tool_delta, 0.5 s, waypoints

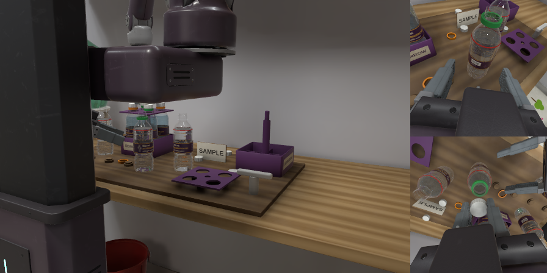R -183 87 979, 2 100 1, -99 2 -12, 30. L -254 195 949, 88 42 24, 27 0 -96, 80. Base. Camera 315, 0 20 98, 100 0 0

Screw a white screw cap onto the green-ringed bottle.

R508510504499500498494 L500500500 B500500500
